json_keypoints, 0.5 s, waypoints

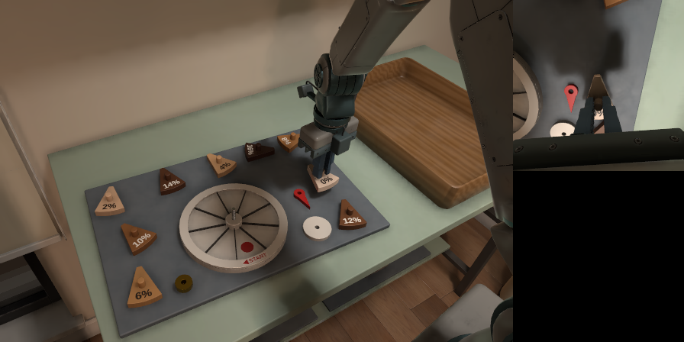R 519 -150 69, 0 0 -100, -1 -100 0, 12. Base. Camera 110 333 639, 58 -44 -69, -59 -81 3
{"arm": {"points": [518.3, -149.6, 188.7, 518.8, -133.8, 68.7, 518.3, -165.4, 68.7]}, "base": [0.0, 0.0, 0.000]}

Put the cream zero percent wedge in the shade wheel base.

{"arm": {"points": [489.6, 17.9, 201.1, 490.8, 27.4, 81.1, 488.6, 7.4, 81.1]}}
